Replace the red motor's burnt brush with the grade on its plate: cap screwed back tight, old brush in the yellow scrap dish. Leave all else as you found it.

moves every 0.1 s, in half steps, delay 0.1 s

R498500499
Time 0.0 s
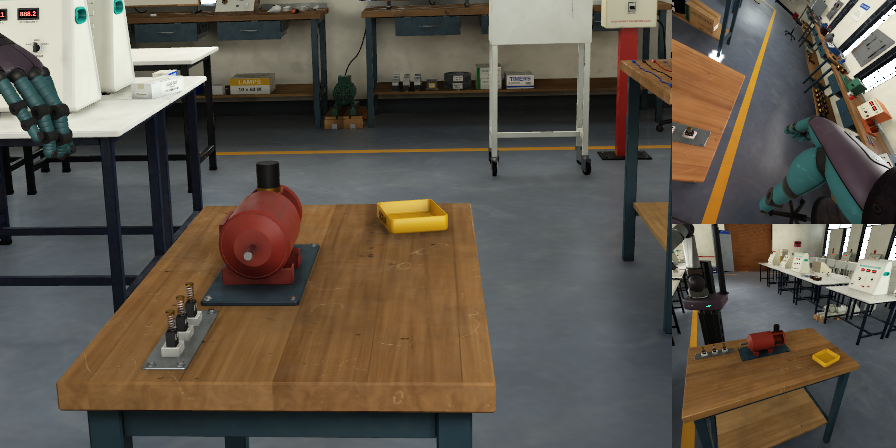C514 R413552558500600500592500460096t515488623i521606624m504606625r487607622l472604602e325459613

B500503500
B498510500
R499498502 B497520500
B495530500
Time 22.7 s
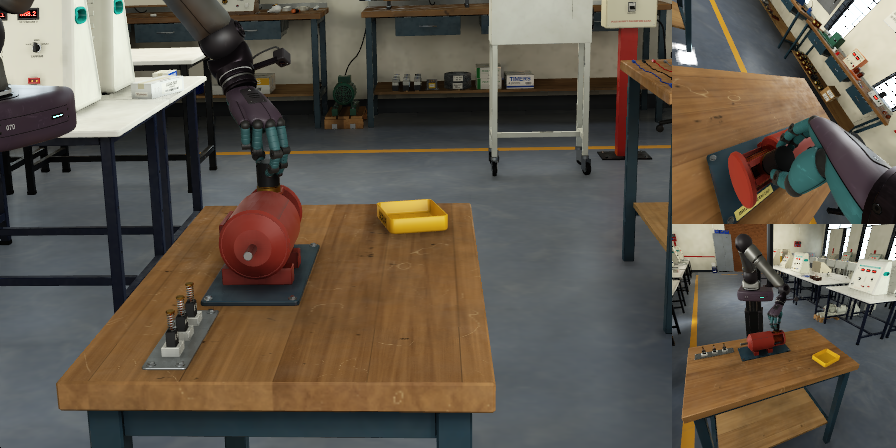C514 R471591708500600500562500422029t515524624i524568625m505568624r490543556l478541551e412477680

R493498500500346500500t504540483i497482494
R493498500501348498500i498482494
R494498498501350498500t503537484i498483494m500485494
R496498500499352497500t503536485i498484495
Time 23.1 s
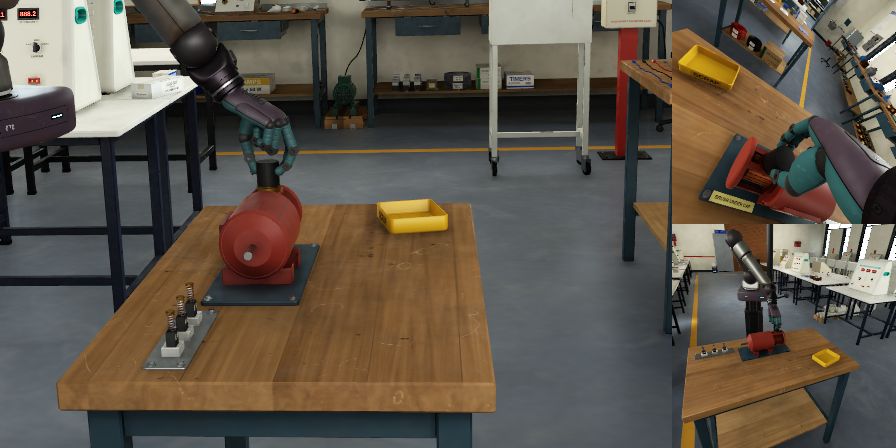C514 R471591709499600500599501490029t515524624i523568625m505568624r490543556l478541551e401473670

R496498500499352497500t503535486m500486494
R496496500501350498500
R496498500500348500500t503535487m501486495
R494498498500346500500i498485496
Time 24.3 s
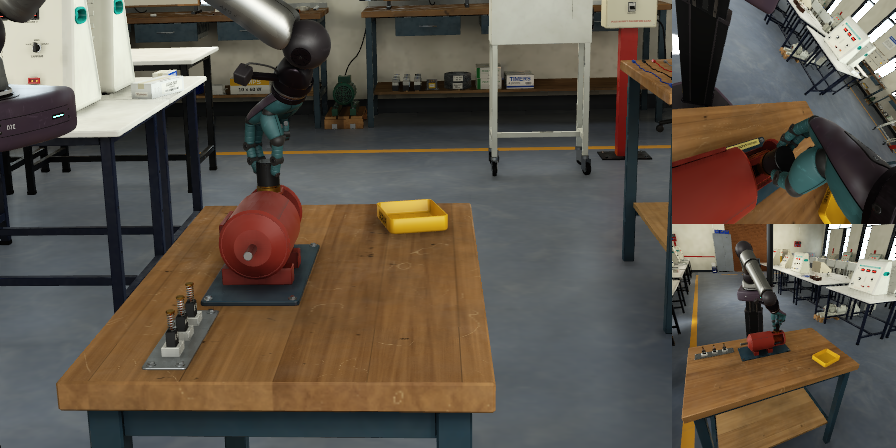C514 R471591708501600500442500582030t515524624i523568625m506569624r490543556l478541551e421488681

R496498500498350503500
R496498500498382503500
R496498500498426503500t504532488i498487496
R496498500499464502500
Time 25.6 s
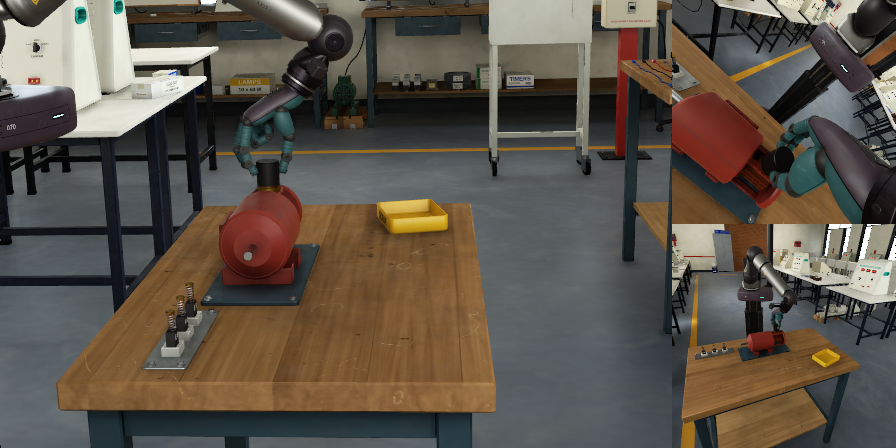C514 R471591708500600500400500492034t515521624i524569625m506570624r490543556l478541551e427492693

R498500499500582500500i500506500m500505500r500497504l500499503
R498498496500620500500t500497500m500503501r500498506l501498506
R498498496500640500500t500500501e469478437
R497496498500648500500l500500503
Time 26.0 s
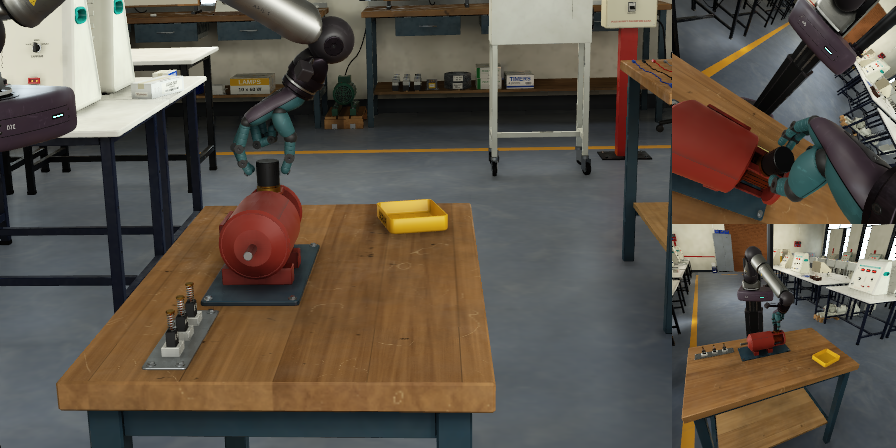C514 R471591709500600500403500524047t515515624i524577625m506577625r490540560l478540554e426493689

R497496501501652498500t500502500r500500502l500500502
R497496501503652499500r500500502l500500502
R498496499503654499500r500500502
R498496496503654499500r500500502e425428468
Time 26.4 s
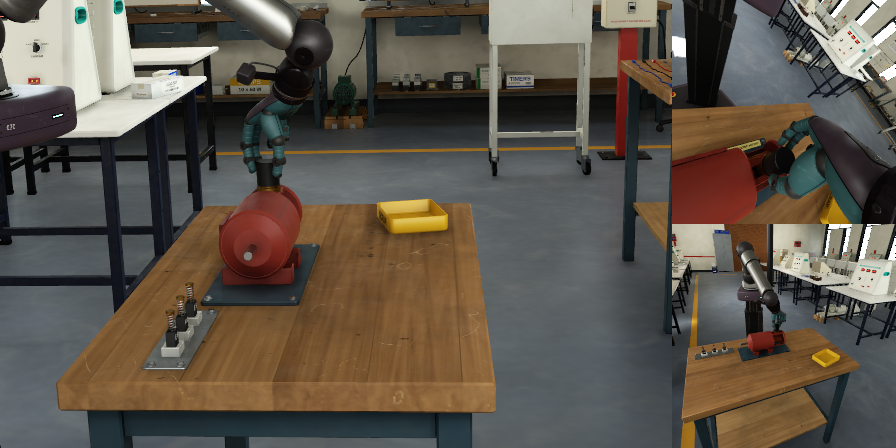C514 R471591709500600499448501585045t515517624i524577625m506577626r490540564l478540558e419486679

R498498496500654500500
R498498496500654500500
R497498498500652500500r500500501
R498498496501650498500
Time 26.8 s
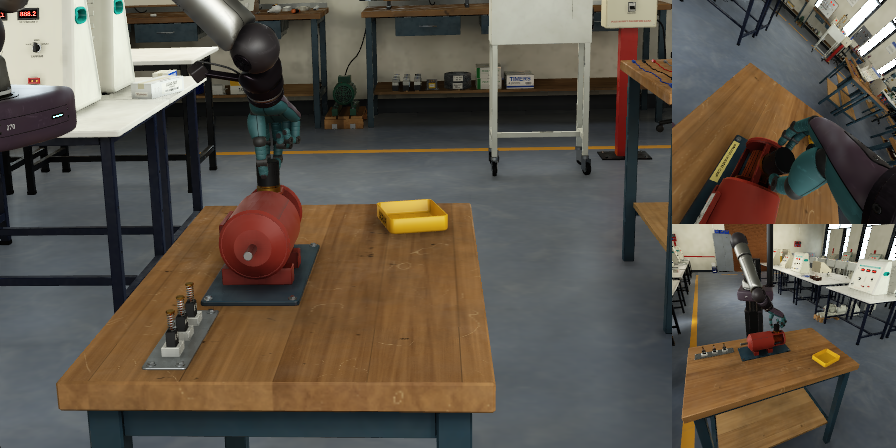C514 R471591709500600500526500597045t515517624i524577625m506577626r490540565l478540559e408475676

R493500496500648500500
R490500493499648502500e461498453
R489500495499650502500e485514457
R489498495499650502500e514522483
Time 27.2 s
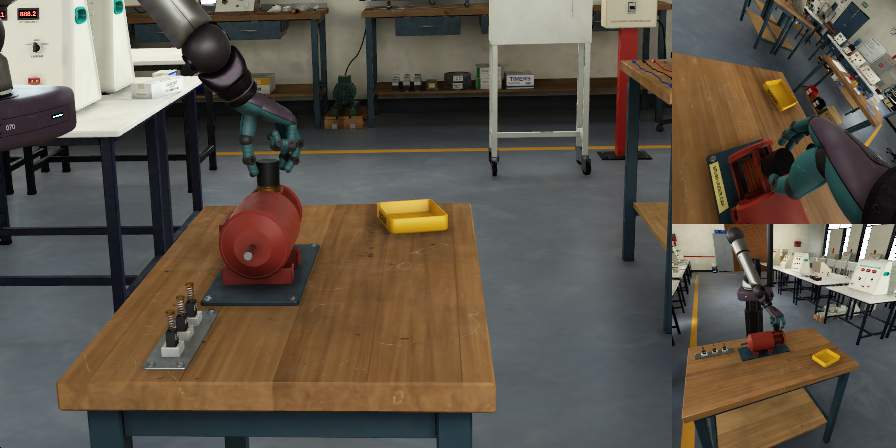C514 R472591709500600501587499549045t515517624i524577625m506577626r490540566l479540559e399470673

R492496497498652499500e540522519
R496496500498652499500e560522551
R494498501497652501500
R494498501497652501500
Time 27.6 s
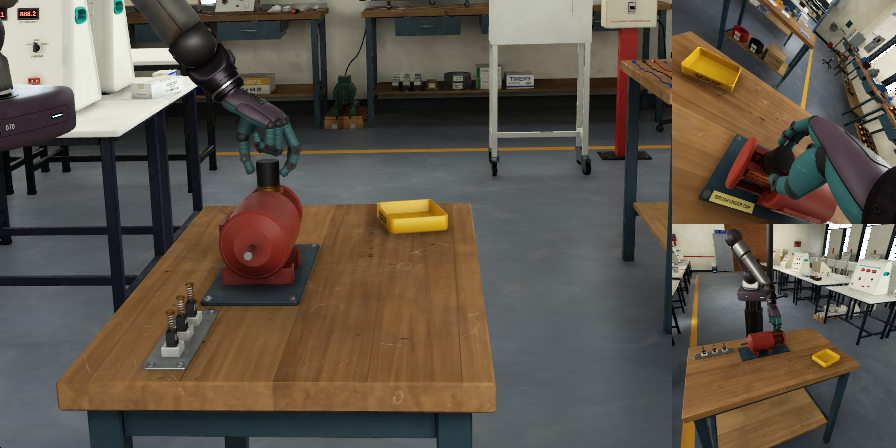C514 R471591708500600502596501472045t515517624i524577625m506577626r490540566l479540559e403473672

R492498502497652501500
R492498502497652501500
R493498503496650502500
R495498504498650503500
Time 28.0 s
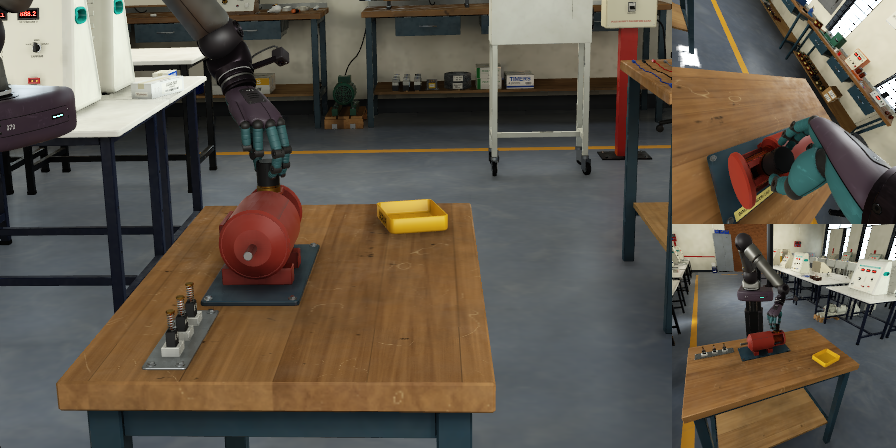C514 R471591708501600501546501411045t515517624i524577625m506577626r490540566l479540559e414478683

R495498504499650502500
R495498504499652502500
R496498502499652502500
R496498502501650503500
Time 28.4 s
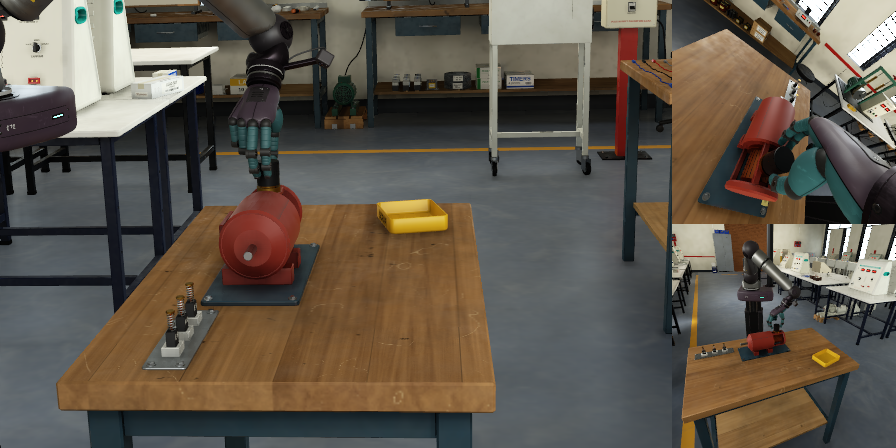C514 R471591708501600500468500405045t515517624i524577625m506577626r490540566l479540559e423487689

R497498501502650501500e524566466
R497498501502650501500
R497498498500650500500
R497498498500618500500
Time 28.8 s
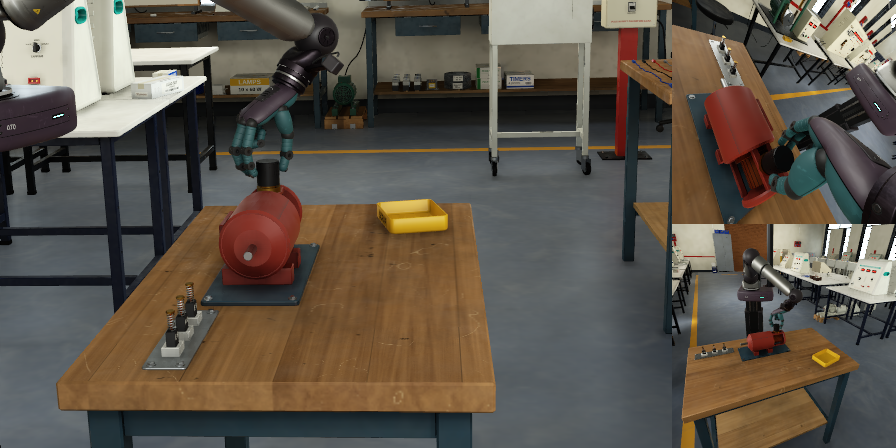C514 R471591709500600500409500458045t515517624i524577625m506577626r490540566l479540559e428497686

R498498499500576500500
hold
hold
hold
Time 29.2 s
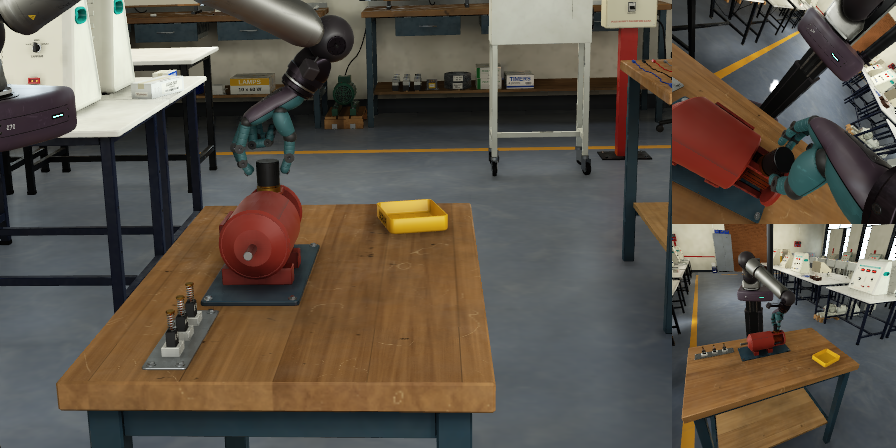C514 R471591709500600500400500508045t515517624i524577625m506577626r490540566l479540559e427500680

hold
R497498498500496500500t500502500i500498500m501497500
Rt500508501i500492501m501491500
Rt501511499i499495500m500494499r500500499
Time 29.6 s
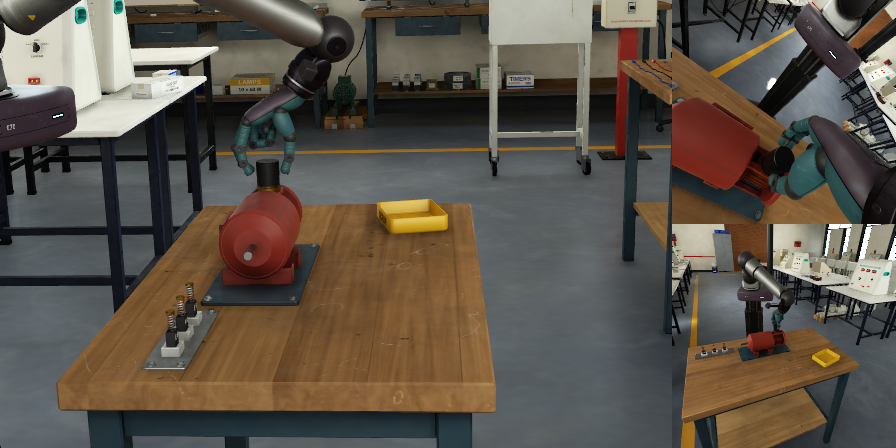C514 R471591709500600500400500509044t515517624i524576625m506576626r490540566l479540559e427500679

R497498498500502500500t500503500i500497500m500496500r500499500
Rt500504499i500497499m500498499r500499500
R496498500500496500500t502521495i499489498m500490497r500500498l500500499
R496498500500456500500t504538486i498481495m499483493r500500497l500500497
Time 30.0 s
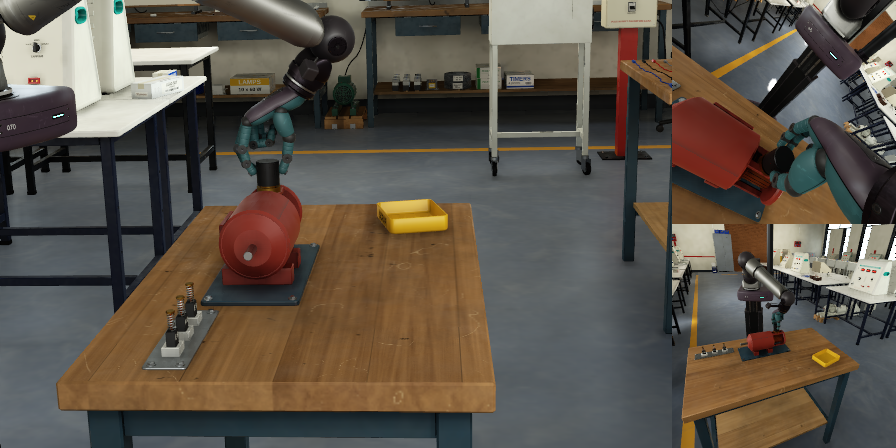C514 R471591708500600500400500509034t515521625i524571625m506570625r490540566l479540559e427500680

R496498500500412500500t506545480i497478493m499480491r500500497l501500497
R496498500500376500500r500500497
R496496500500358500500t505545479i497478492m499480491r500500497l501501498
R496496500500350500500t505544480r500500497l500501498
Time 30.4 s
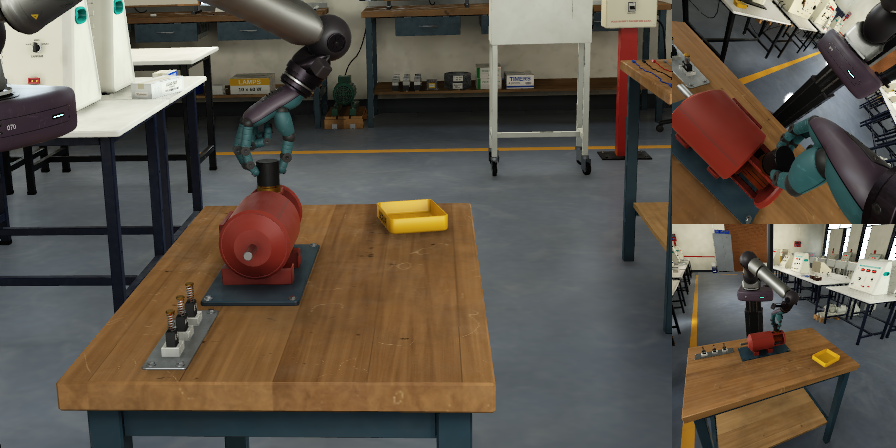C514 R471591708500600500403500476029t515524624i523568625m506568624r490540563l479540556e428499683

R496496500499346502500t503541482i498480493m500482492r500500497l500500498
R496496500499346502500t502536486i498482495m501484494r500501497l500500498
R496496500499346502500t501532489i498485496m501487496l500501498
R497496501500346500500t500528490i498487496m500488496r500501498l500501498
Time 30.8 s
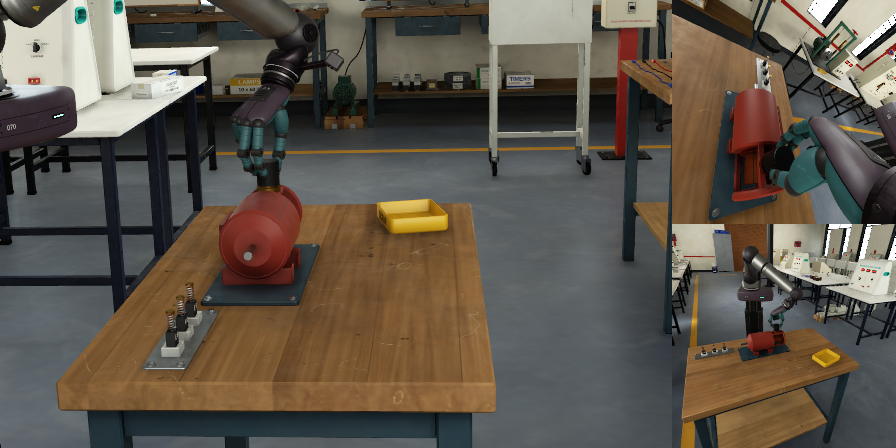C514 R471591708500600500449501414029t516524624i524568625m506567624r490540559l479540554e425491687

R496496500498346499500t499524493i498488497m500490497r500501498l500501498
R496496500498346499500t499521494i499489497m500491497
R496496500498346499500r499501499
R494496501500346500500t500522494r499502499
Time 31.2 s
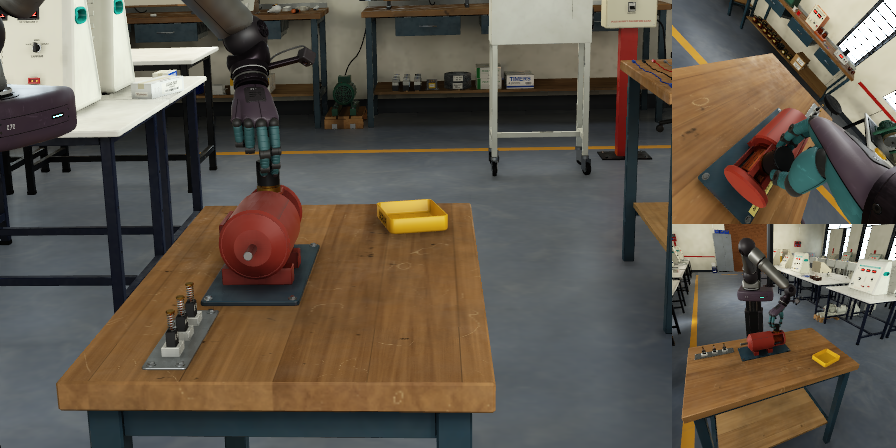C514 R471591708500600500527500404030t515523624i524568625m506568625r490541557l478542551e417482683

R494496501500346500500t501529490i498487496m499488495e419460426
R494496501500346500500t502534488i497484495m499485494
R493496500500346500500t503536486i497483494m499484493
R493494500500352500500t503538485i497482494m500483493
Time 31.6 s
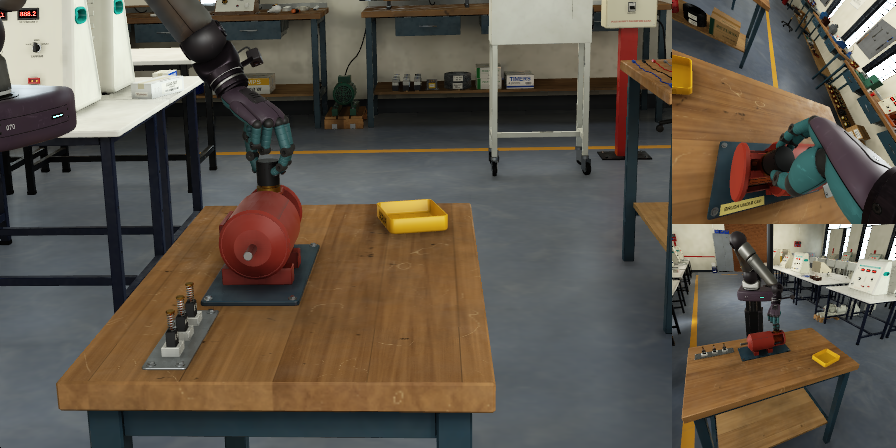C514 R471591708500600500588501452029t514523624i524568625m506568625r490543556l478542551e406475673

R493496500501358498500
R493496500501362498500t503537485
R496494500502364497500t503535487i498483495m499484494
R496492500502362497500t503533488i498484495
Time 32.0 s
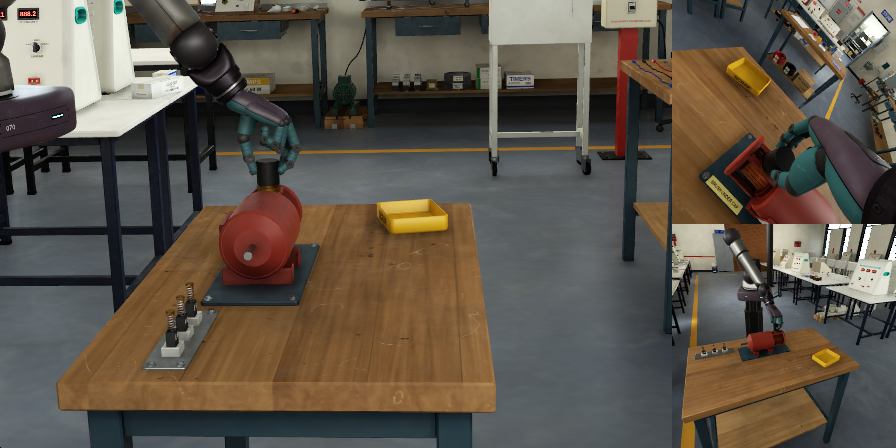C514 R471591709499600500597501526029t514524624i524568625m506568625r490543556l478542551e398470670

R496492500501358498500t503532489i498485496m500486495
R494494498500354500500t503530490i498487496m501488495
R494494498499350502500t502527492i498489497m501489496e566554512
R494494498499348502500t502525493i498490497m500490496
